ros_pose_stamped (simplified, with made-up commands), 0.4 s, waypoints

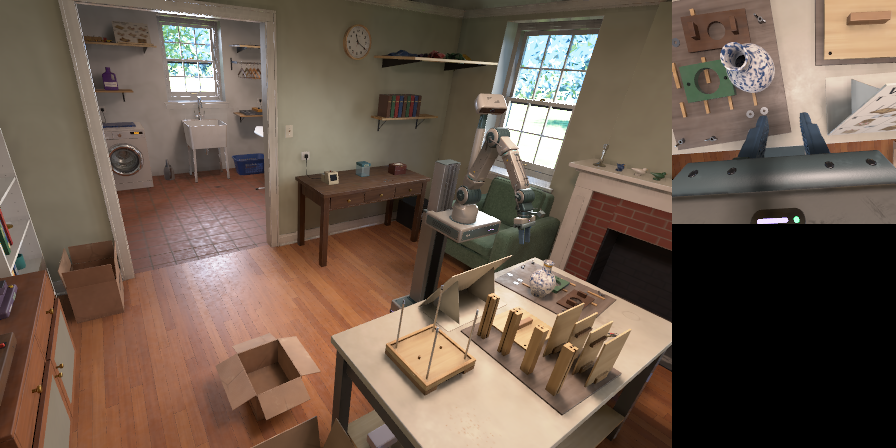R 501 -62 292, 29 0 -96, 5 -100 1, 38. Base. Camera 1416 -1686 1062, -79 46 -42, 48 88 5
pose: {position: {x: 0.5008, y: -0.0622, z: 0.2918}, orientation: {x: 0.989, y: 0.026, z: 0.146, w: 0.002}}
gripper: {position: 0.0380}
base: {forward: 0.0000, left: 0.0000, turn_left: 0.000}

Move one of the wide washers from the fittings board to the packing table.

pose: {position: {x: 0.4871, y: 0.0127, z: 0.1541}, orientation: {x: 0.988, y: 0.134, z: 0.078, w: -0.006}}
